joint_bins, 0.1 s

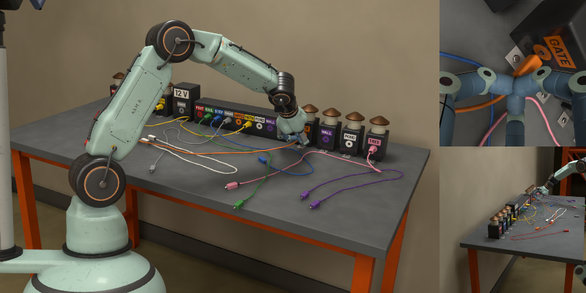R joints 65 23 92 56 36 -5, 379 -548 39, 52 -33 -79, -18 -94 28, 0, tips 0 -7 133, 7 4 130, -6 7 134. Torso joints 17. Base. Camera -1051 -278 582, 93 -1 -37, -1 -100 2

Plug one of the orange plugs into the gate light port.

127 129 126 127 128 130 0 128 128 128 128 128 128 128 128 128 128 128 128 128
